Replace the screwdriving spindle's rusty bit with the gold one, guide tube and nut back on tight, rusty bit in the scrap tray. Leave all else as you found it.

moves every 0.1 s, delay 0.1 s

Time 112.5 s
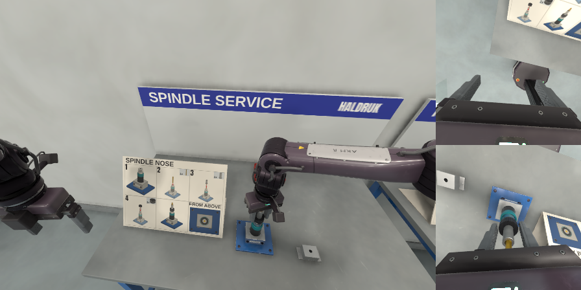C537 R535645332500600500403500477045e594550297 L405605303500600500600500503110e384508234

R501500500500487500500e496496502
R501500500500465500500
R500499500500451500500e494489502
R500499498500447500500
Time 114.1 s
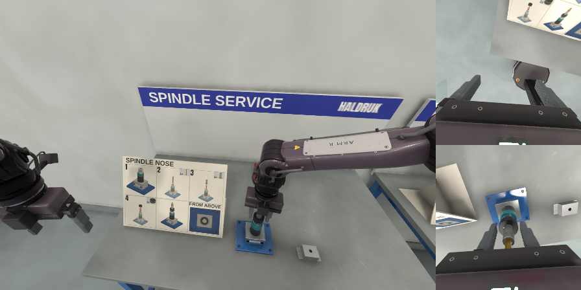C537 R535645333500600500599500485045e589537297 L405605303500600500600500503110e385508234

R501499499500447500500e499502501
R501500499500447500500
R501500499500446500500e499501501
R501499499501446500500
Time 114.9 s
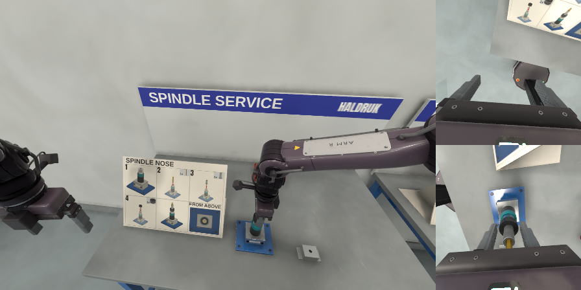C537 R535645333500600500505500600045e588537298 L405605303500600500600500503110e384508235

R501499498500459500500
R501499499500481500500
hold
R501500499500500500500
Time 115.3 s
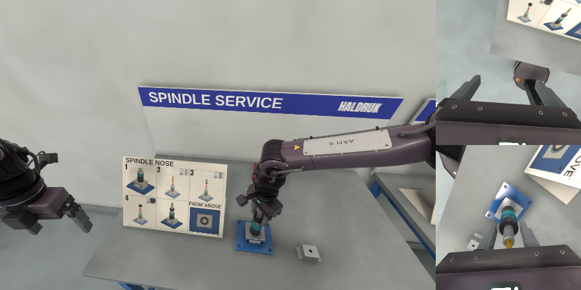C537 R535644333500600500449500586045e588535297 L405605303500600500600500503110e384508234

R501500499500500500460
R501500499500500500460
R501499498500500500460
hold
hold
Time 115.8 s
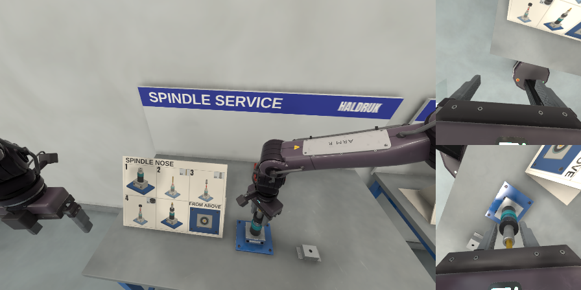C537 R535644333500600500449500586038e588535297 L405605303500600500600500503110e384508234

R501500498500501500490
R501500498500513500490
R501500498500535500490
R501500498500549500500
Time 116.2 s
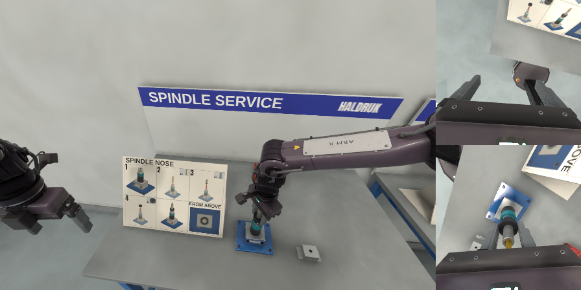C537 R535644333500600500463500593037e588536297 L405605303500600500600500503110e385508234

R501500498500553500500
R501500498500554501500
R501500498500555501500
R501500498500554500500e503510501
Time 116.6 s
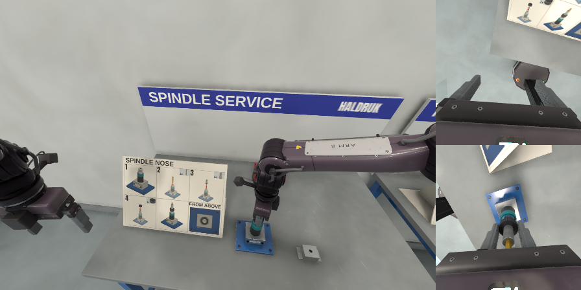C537 R535644333500600500543500590037e591541297 L405605303500600500600500503110e385508234

R501500498500554500500
R501500498500554501500
R501500498500554501500e502508500
R501500498499554501500
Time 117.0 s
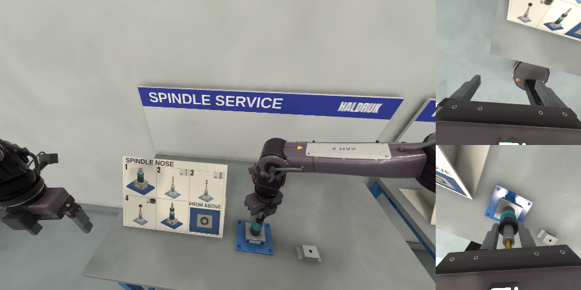C537 R535645333500600501596500529037e593546297 L405605303500600500600500503110e384508234

R501500498499554501500e500506501
R501500498500554501500e498500501
R501500498500554501500
R501500498500553501500e500501500
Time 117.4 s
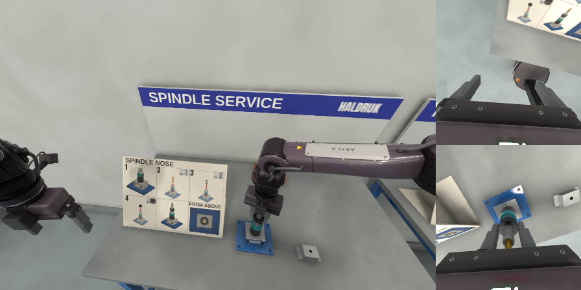C537 R535645333500600500585500448037e593547297 L405605303500600500600500503110e384508234

R501500498500554501500
R501500498500554501500e501504500
R501500498500554501500e497497501
R501500498500554500500
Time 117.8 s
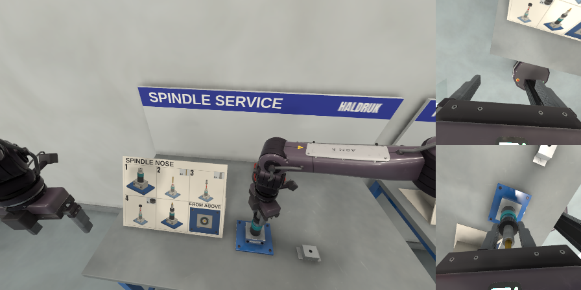C537 R535645333500600500519500402037e594549297 L405605303500600500600500503110e384508234

R501500498500554500500e499503501
R501500498500554500500e498497501
R501500498500554500500
R501500498500554500500e499501501
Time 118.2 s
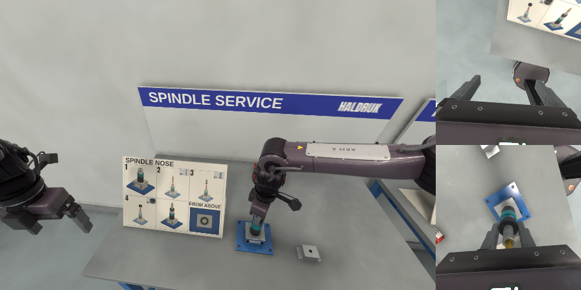C537 R535645333500600500440500420037e593548297 L405605303500600500600500503110e384508234

R501500498500554500500e499500501
R501500498500541500500
R501499498500519500500
hold
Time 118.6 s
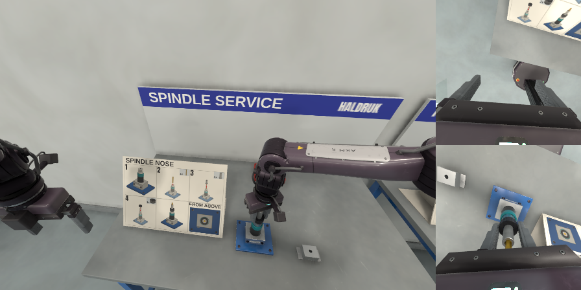C537 R535645333500600500403500476037e594549297 L405605303500600500600500503110e384508234

hold
R501499498500500500514
R501499498500500500508
hold
R501499498500499500500
R501499499
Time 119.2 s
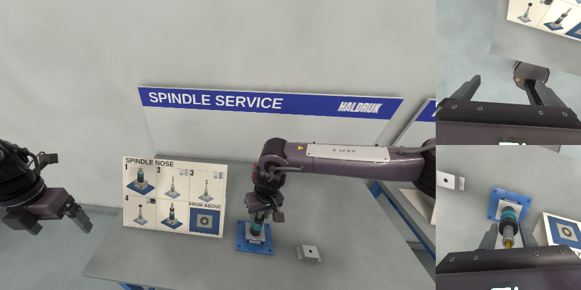C537 R535645332500600500403500477049e594549297 L405605303500600500600500503110e384508234

hold
R500500500500496500500
R500500500500477500500e495494502
R501499499500456500500
